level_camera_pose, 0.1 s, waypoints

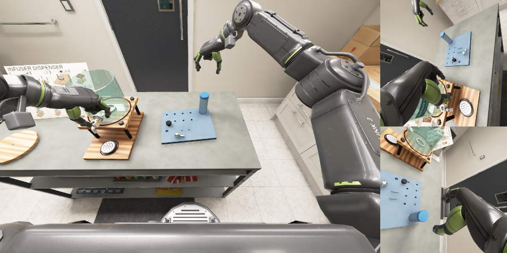R 81 288 555, 7 98 16, -92 0 39, 74, tips 15 2 124, 24 91 125, 6 92 125, -10 40 66, -21 39 60. L -300 311 276, -13 98 11, -71 -1 -71, 26, tips 15 -18 124, 15 -75 125, 6 -44 75, -10 -40 66, -22 -39 59. Base. Head 0 52. Camera 601, 0 78 62, 100 0 0
R520572389507598516408500539074t500500500i500500500m500500500r500500500l500500500 L425578319487598511429499429026t500500500i500500500m500500500r500500500l500500500 B500500500 E500500

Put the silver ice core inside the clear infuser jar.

R520589392507598516408500539074r500500499 L425578319487598512429499430026t500499500l501500500 E499495
